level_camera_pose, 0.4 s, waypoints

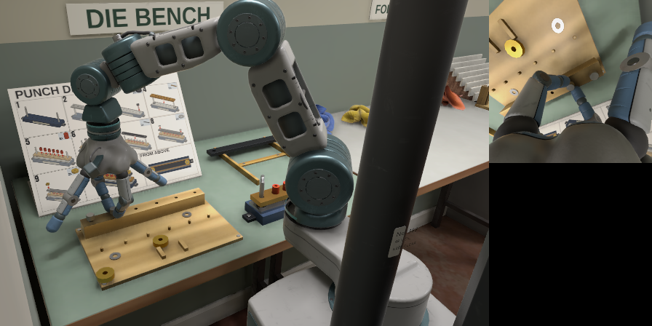R -249 460 702, 0 100 0, -74 0 67, 11, tips 0 -15 157, 122 0 140, 0 15 157, -122 0 140. Base. Camera 514, 2 44 90, 100 -4 0
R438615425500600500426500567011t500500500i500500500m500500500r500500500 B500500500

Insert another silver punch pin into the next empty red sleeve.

R438610425500600500426500567000t500508496i488500509m500489494r512500509
